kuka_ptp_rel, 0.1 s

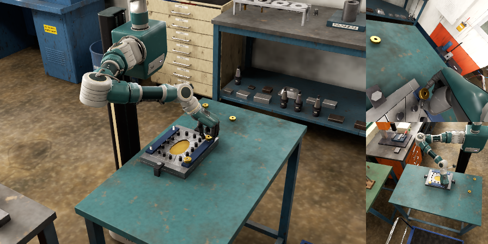R joints 110 71 -124 128 -123 47 -129, 467 -191 61, -1 0 -100, 94 34 -1, 13, tips 15 27 125, 15 66 126, 6 43 74, -10 41 66, -22 39 60. Torso joints 653. Base. Camera 1051 -1426 993, -42 74 -53, 88 48 -3

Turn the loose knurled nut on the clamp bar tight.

PTP_REL {A1 -1.78, A2 -2.71, A3 1.79, A4 1.13, A5 -3.07, A6 8.46, A7 13.37}
GRIP(0.0)
SET_thumb({thumb_x 0.5, thumb_y 7.3, thumb_z -2.1})
SET_index({index_x 1.0, index_y -6.5, index_z -1.7})
SET_middle({middle_x 0.1, middle_y -0.1, middle_z -1.9})
SET_little({little_x 0.8, little_y 0.0, little_z -2.0})
